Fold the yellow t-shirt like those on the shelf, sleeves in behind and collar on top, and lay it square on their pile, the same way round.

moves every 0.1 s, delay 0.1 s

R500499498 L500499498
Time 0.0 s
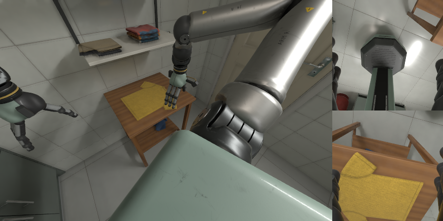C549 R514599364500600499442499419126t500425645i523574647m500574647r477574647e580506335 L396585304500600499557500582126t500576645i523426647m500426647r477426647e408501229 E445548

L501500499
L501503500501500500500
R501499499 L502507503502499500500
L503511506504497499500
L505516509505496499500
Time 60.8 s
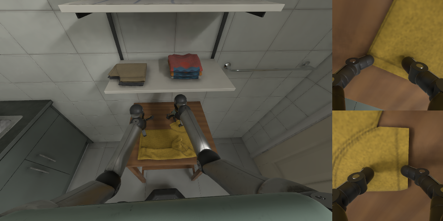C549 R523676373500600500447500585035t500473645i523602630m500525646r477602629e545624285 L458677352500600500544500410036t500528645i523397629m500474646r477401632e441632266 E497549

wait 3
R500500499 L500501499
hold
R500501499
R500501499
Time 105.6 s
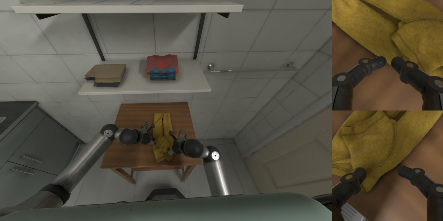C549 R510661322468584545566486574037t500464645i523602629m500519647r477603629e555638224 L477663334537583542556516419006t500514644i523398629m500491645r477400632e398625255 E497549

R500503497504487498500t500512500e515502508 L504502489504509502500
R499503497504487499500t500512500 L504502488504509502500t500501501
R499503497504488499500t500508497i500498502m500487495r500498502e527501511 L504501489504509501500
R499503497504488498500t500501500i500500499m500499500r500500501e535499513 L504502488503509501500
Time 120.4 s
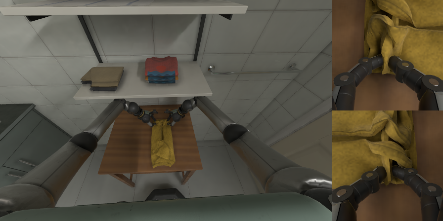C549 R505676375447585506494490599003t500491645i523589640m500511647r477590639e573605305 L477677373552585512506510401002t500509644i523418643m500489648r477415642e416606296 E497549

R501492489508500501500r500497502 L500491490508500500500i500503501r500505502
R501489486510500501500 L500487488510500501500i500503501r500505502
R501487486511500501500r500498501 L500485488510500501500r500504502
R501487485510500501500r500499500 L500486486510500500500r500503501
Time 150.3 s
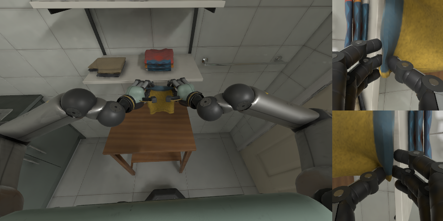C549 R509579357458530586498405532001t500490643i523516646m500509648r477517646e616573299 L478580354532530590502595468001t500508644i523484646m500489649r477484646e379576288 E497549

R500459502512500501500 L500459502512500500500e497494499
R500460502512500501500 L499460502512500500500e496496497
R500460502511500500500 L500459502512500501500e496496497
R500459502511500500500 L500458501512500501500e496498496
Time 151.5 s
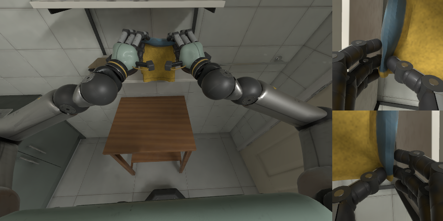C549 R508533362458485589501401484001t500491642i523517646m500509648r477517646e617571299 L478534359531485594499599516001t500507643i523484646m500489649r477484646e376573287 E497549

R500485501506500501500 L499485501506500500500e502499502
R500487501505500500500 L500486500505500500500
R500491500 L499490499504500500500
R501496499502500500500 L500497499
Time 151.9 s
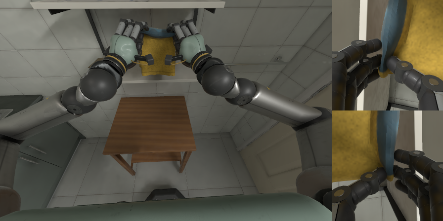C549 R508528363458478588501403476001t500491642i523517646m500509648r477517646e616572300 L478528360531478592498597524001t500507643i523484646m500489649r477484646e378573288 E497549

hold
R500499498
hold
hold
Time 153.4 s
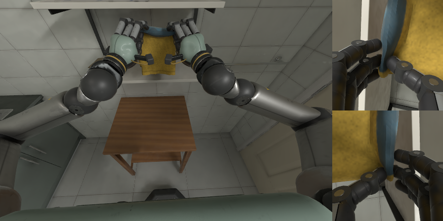C549 R508527363458477588502403475001t500491642i523517646m500509648r477517646e616572300 L478528360532477592498597525001t500507643i523484646m500489649r477484646e378574288 E497549

R501500527 L501502527
R500500523 L500500523
R499499521 L498498520e502496504
R498499522 L498498522
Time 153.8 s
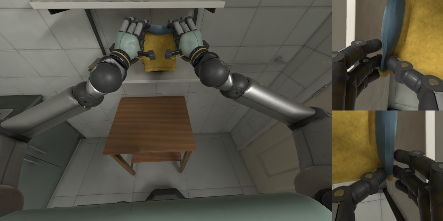C549 R509527374458476587502403474001t500491642i523517646m500509648r477517646e614573301 L478529370532476592498597525001t500507643i523484646m500489649r477484646e380575290 E497549

R497498525 L498499526
R498499530 L498499530
R498500533e490496509 L498499533
R498500534 L498499534
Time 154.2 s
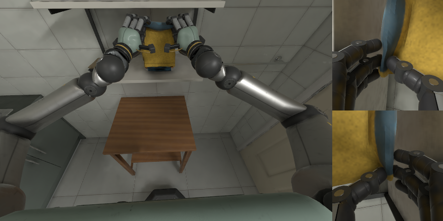C549 R508527386458476587502403474001t500491642i523517646m500509648r477517646e610573304 L477529383532476592498597526001t500507643i523484646m500489649r477484646e383574293 E497549

R498499535 L498499534e511496511
R497499536 L498499535e512494512
R497499536 L497498536
R497499537 L497498538
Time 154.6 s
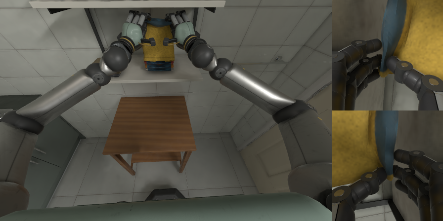C549 R507527401458476587502403474001t500491642i523517646m500509648r477517646e604571308 L476528398532476592498597526001t500507643i523484646m500489649r477484646e387572297 E497549

R498499537 L498498538
R498499536e480494512 L498499536
R498499535e479492512 L498499535
R497498533e477493512 L498499533
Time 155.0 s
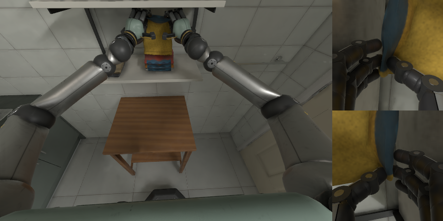C549 R506527418458476587502403474001t500491642i523517646m500509648r477517646e596570313 L475528415532476592498597525001t500507643i523484646m500489649r477484646e394571302 E497549

R497499531e477493511 L498498531
R498498530 L498499530
R499498528 L498498528
R499499525 L498499525
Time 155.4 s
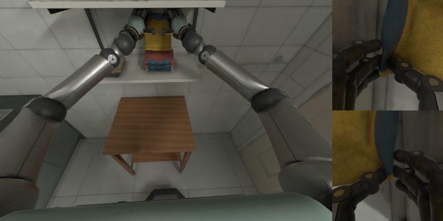C549 R505527433458476587502403474001t500491642i523517646m500509648r477517646e587567318 L474528430532476592498597526001t500507643i523484646m500489649r477484646e403568307 E497549

R499499521 L498499521
R499499517 L499498517
R499498509 L500498509
hold
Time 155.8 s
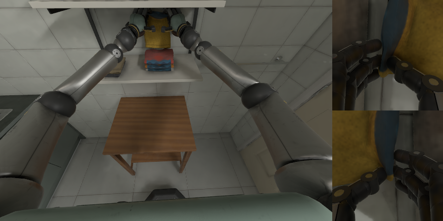C549 R505527443458476587502403474001t500491642i523517646m500509648r477517646e579564320 L473528440532476592498597526001t500507643i523484646m500489649r477484646e410566311 E497549

hold
hold
hold
L500500499
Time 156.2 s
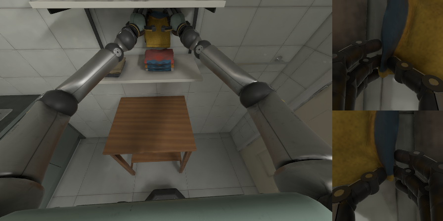C549 R504527444458476587502403474001t500491642i523517646m500509648r477517646e578564321 L473528441532476592498597526001t500507643i523484646m500489649r477484646e411565311 E497549

hold
hold
hold
hold
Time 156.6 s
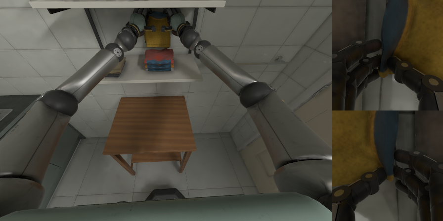C549 R504527444458476587502403474001t500491642i523517646m500509648r477517646e578564321 L473529441532476592498597525001t500507643i523484646m500489649r477484646e411565311 E497549

hold
hold
hold
hold
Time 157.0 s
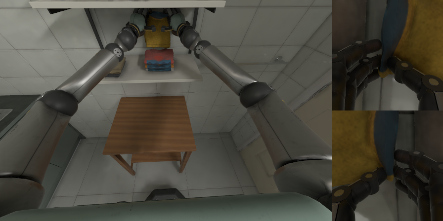C549 R504527444458476587502403474001t500491642i523517646m500509648r477517646e578564321 L473528441532476592498597525001t500507643i523484646m500489649r477484646e411565311 E497549

hold
hold
hold
hold
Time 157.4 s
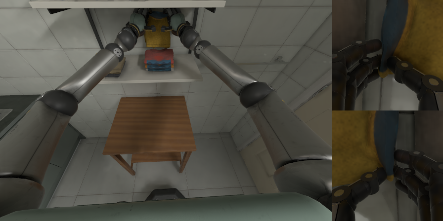C549 R504527444458476587502403474001t500491642i523517646m500509648r477517646e578564321 L473529441532476592498597525001t500507643i523484646m500489649r477484646e411565311 E497549

hold
hold
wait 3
R502502493498500500500 L501502493499500500500e498498500
R503506489496500500500 L502506489497500500500
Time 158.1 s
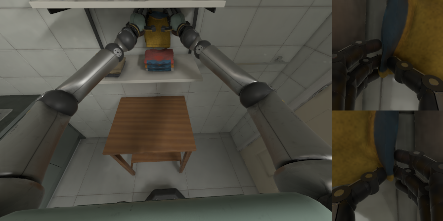C549 R504527444458476588502403474001t500491642i523517646m500509648r477517646e578564321 L473529441532476592499597525001t500507643i523484646m500489649r477484646e411565311 E497549

R504508486496500499500 L503507486496500500500
R503507486496500499500 L503507485495500500500
R502505483495500500500 L503505483494500500500
R502502481494500500500e513498496 L501502481494500500500
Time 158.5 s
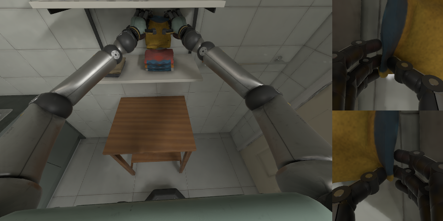C549 R506531439458482589501402481001t500491642i523517646m500509648r477517646e583566319 L475532436531483593499598519001t500507643i523484646m500489649r477484646e407566310 E497549

R502501479493500499500 L501501479494500499500
R502500478493500499500 L501501479493500499500
R501503479492500499500 L501502479492500500500
R502505480491500499500 L501505480491501500500
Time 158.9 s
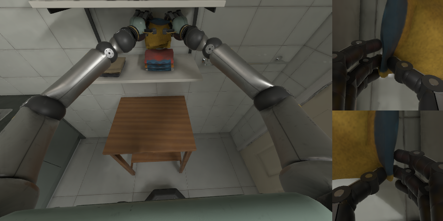C549 R506532431458492590500400491001t500491642i523517646m500509648r477517646e590565317 L475533427531492595500600509001t500507643i523484646m500489649r477484646e402567307 E497549

R502506481491500500500 L501507481491501499500e494498497
R501507481491500500500 L502507481491500499500e495496498
R501508480491500499500 L501508481490500500500
R501510480490500499500 L501510481490500500500
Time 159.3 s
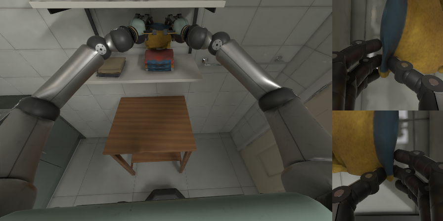C549 R507536423458505590500400505001t500491642i523517646m500509648r477517646e593565316 L476537419531504595501600495001t500507643i523484646m500489649r477484646e398566305 E497549

R502511480490500499500e504496499 L501511480490500500500
R502511481490500499500 L502513480490500500500
R502512481490500499500 L501514481490500499500
R501515482490500499500 L501516482490500499500
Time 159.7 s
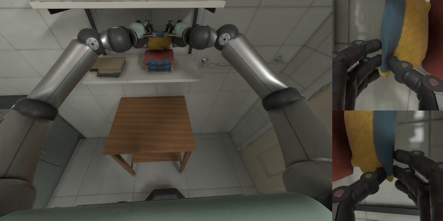C549 R507542415458519589499402520001t500491643i523517646m500509648r477517646e595564315 L476543411531518593501598481001t500508643i523484646m500489649r477484646e397566305 E497549

R501516483490500499500 L501515483490500500500
R501514483491500499500 L502514484490500500500
R501508488494500500500 L501508489493500500500
hold
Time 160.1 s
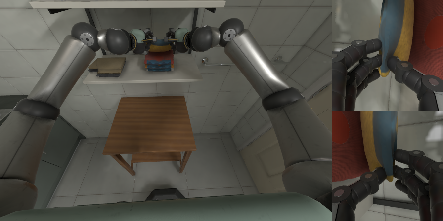C549 R508549408458531585498406533001t500491643i523517646m500509648r477517646e595564315 L477550405532531590502594467001t500508644i523484646m500489649r477484646e398567305 E497549

hold
L500499499
hold
hold
L500498497
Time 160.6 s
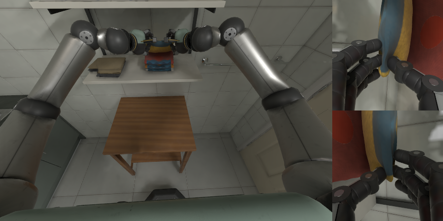C549 R508549408458532585498406534001t500491643i523517646m500509648r477517646e595564315 L477551405531532589502594466001t500508644i523484646m500489649r477484646e398566306 E497549

R499498498
hold
hold
hold
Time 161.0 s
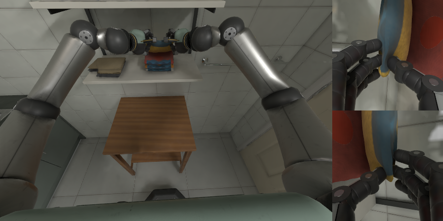C549 R507549408458532585498406534001t500491643i523517646m500509648r477517646e595564315 L477551404531532589502594466001t500508644i523484646m500489649r477484646e398566306 E497549

hold
hold
hold
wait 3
R500505493497500500500 L500505494497500499500
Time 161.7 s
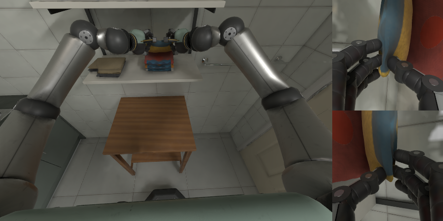C549 R507549408458532585498406534001t500491643i523517646m500509648r477517646e595564315 L477551404531532589502594466001t500508644i523484646m500489649r477484646e398566306 E497549

R500510488494500500500 L499511489495500499500
R499512487494500499500 L499514487494500500500
R499511488494500499500 L499513487493500500500
R499510490495500500500 L500510489494500500500
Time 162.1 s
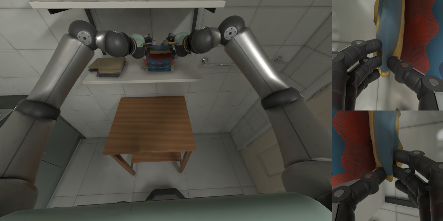C549 R507554404458538582497409541001t500490643i523517646m500509648r477517646e595564315 L476556400532538587503591459001t500508644i523484646m500489649r477484646e398567305 E497549

R500507492496500500500 L500508492496500500500
R500507493496500499500 L500507493497500500500
R500506493496500499500e501496501 L499506493497500500500
R499506492497500500500 L499506493497500500500
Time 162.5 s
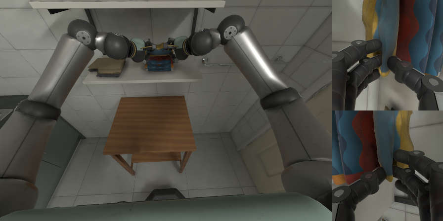C549 R507558401458544580497412547001t500490643i523517646m500509648r477517646e594564316 L476560397532543584503589454001t500508644i523484646m500489649r477484646e398567305 E497549

R500505493497500500500 L500506493497500500500
R500504495
L500500498499500500500
hold
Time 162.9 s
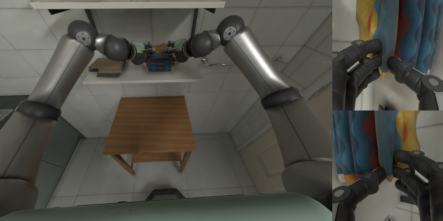C549 R507560399458546578497413550001t500490643i523517646m500509648r477517646e594563316 L476562396532546583503587451001t500508644i523484646m500489649r477484646e398568305 E497549

L500499498
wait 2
R500498499t500504499i500536505m500474484r500536505 Lt500492497i500464505m500529483r500463505
Rt500493503i500580488m500506498r500580488 L500498499t500507501i500420488m500498497r500420488
R500497499t500488502i500574486m500511497r500574486 L500497499t500512502m500494497
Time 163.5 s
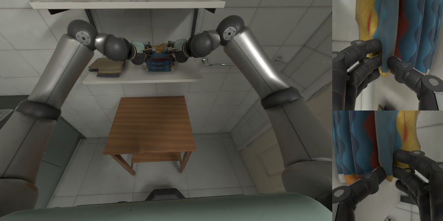C549 R507560399458546578497413550001t500490643i523522648m500509648r477522648e594563316 L476562396532546583503587451001t500508644i523478648m500489649r477478648e398568305 E497549

Rt500485502m500517498 Lt500516501m500489497
R500497499t500482501i500518489m500518499 L500497499t500519500i500482489m500485498
R501499498t500479500i500512491m500512501r500511492 L500498498t500521499i500489491m500487500r500488491
R504500495t500479499m500507501r500508494 L497499495t500523498m500490501
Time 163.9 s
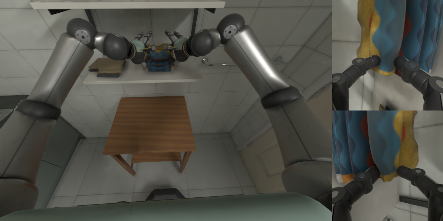C549 R507559399458546578497413550025t500479645i523595636m500522645r477594636e594563316 L476561396532546583503587451021t500520645i523405636m500481645r477406636e398567306 E497549

R507501492t500480499r500506495 L494501492t500521499
R509502491 L493502490t500518500
R509502490t500486500 L493502489e490500495
R509503491 L493502490e490497495
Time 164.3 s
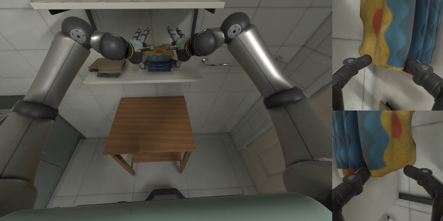C549 R509558397458546578498413549045t500466644i523602630m500529646r477602630e596563315 L474560394532546583503587451045t500534643i523398630m500471646r477398629e397567305 E497549

R509503491t500491501 L492502490t500508502e488495494
R508501486501500500500t500494501 L493497485501501500500t500494502e485492491
R509494481503500500500t500507501e516495491 L494495479502501500500t500489501e484493490
R509494477503500500500t500511501e519490490 L494495476503500500500t500488501e485492488
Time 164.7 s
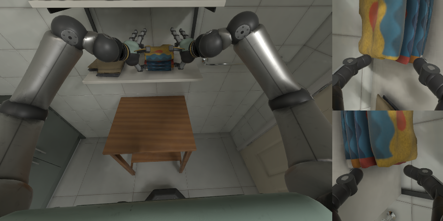C549 R513558392458546578497413549054t500457644i523602629m500529646r477602629e600563312 L471560388532546583503587451054t500543644i523398629m500471646r477397629e391564301 E497549

R508494477e516493491 L495494476e483490490
R508496479502500500500t500507500e513497491 L495495478502500500500t500495500e485490490
R508496482502500500500e514495491 L495497481e488492491
R505498488e509495494 L497498488501500500500e492495494
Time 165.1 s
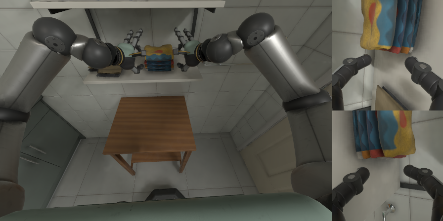C549 R516556384458543580497411546044t500467645i523602629m500529646r477602629e608560309 L468558379532542585503589454043t500532645i523398629m500471646r477397629e384560297 E497549

hold
hold
L500499499
hold
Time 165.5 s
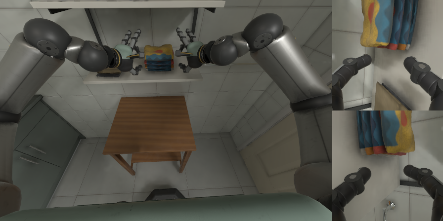C549 R518556381458542580497411545043t500468645i523602629m500529646r477602629e610559307 L468558377532542585503589455042t500531645i523398629m500471646r477397629e382558295 E497549

hold
R498496498499503507500t500496500m500504500 L498499496t500504500m500496500
R495494499498506513500t500493500m500508500 L497499495t500507500m500492500
R494494500498508516500t500490500m500511500 L496500494501500501500t500510500m500489500
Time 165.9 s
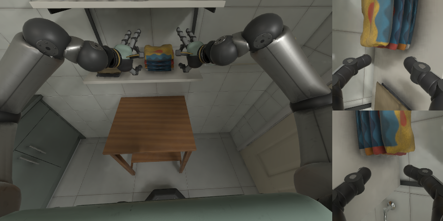C549 R517555381458541581501411546044t500468645i523602629m500530646r477602629e610559307 L467558376532542585503589455043t500531645i523398629m500471646r477397629e381558295 E497549

R493493500498508516500t500488500m500512500 L495500494t500512500m500488500
R494493499498507516500t500487500m500512500 L494499493501500500500t500513500m500488500
R494493499498507516500t500487500m500512500 L494499492t500513500m500488500
R495494499498508516500t500487500m500512500 L495500492501500500500t500513500m500488500
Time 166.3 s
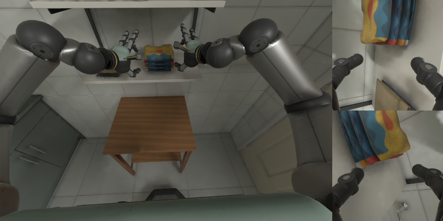C549 R515553381458534584527416548068t500457645i523602629m500542646r477602629e608562308 L465558374532541586503590456067t500543645i523398629m500458646r477397629e379559293 E497549

R495494499498508515500t500487500m500512500 L494500492501500500500t500513500m500488500
R494494500497508515500t500487500m500512500 L494500492501500500500t500513500m500488500
R494493500497508516500t500487500m500512500 L493499491501500500500t500513500m500488500
R494493499498508516500t500489500m500512500e491503505 L493499491501500500500t500514500m500488500
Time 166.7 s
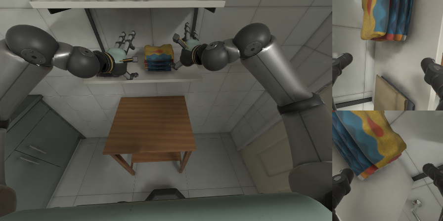C549 R512550382461529588551428546096t500443645i523602629m500557647r477602629e605564310 L463558371532540586503590457095t500557645i523398629m500444647r477397629e376559290 E497549

R494493499498507515500t500487500m500512500e487508506 L493499490t500513499m500489500
R492491498498507515500m500510500e465535512 L493500490501500500500t500509500m500490500
R493492499498508516500e441559512 L493500490502500500500
R494494500498508516500t500496500e430562505 L492500492t500504500
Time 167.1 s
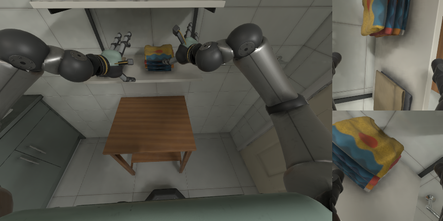C549 R509547383465523591571444542125t500429645i523602629m500572647r477602629e596571314 L459558368532539587503591459124t500571645i523398629m500429647r477397629e373560286 E497549

R494495502498508515500e438548499 L492499491501500500500
R492496506498507512500e460530496 L493499490501500500500
R489497511498506510500e486515495 L494499490501501500500t500501500
R488498514498505509500e505504497 L495499491501500501500
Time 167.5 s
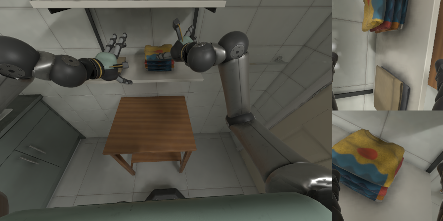C549 R507546385470520593586462535126t500425645i523602629m500574647r477602629e572591314 L456558364532537587503592460126t500575645i523398629m500426647r477397629e370560280 E497549

R487498514499505509500e514494500 L495500491502500501500
R488497515499505509500e516488503 L495500491
R487497515499504509500e513485505 L494499491
R486497515499504509500e508485506 L495498492501500500500
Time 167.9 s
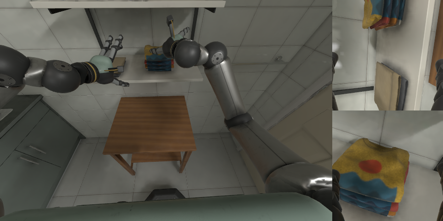C549 R501545392475519595593475529126t500425645i523602629m500574647r477602629e572591314 L453559361532535588502593462126t500576645i523398629m500426647r477397629e366561275 E497549

R487498516499504509500e503486506 L495500493
R487498516499504509500e498487506 L496500493501500500500
R487497516499504509500e495488507 L496499493501500500500
R486497516499504509500e491489507 L497499494
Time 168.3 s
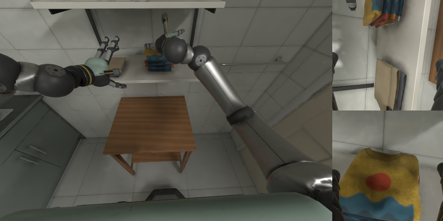C549 R495545400479518596597488523126t500425645i523602629m500574647r477602629e573586317 L450559358532534588502593463126t500576645i523398629m500426647r477397629e363560270 E497549

R488497514499504509500e488492505 L498499495
R493498508500503506500e492494503
L501499498
hold
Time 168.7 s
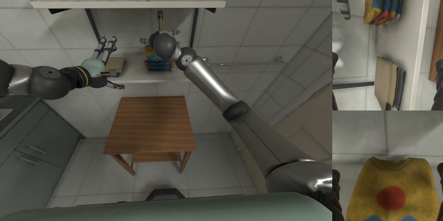C549 R489544406482517597598500518126t500425645i523602629m500574647r477602629e569582319 L449559356532534589502593464126t500576645i523398629m500426647r477397629e362560268 E497549

hold
hold
hold
R501499499
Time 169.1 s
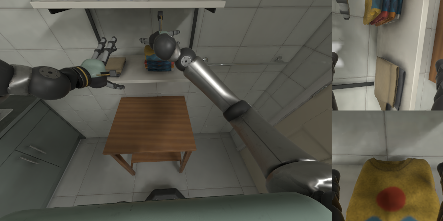C549 R490544406482517597598500518126t500425645i523602629m500574647r477602629e569582319 L449559356532534589502593464126t500576645i523398629m500426647r477397629e362560267 E497549

hold
R502499499 L502499499
hold
hold
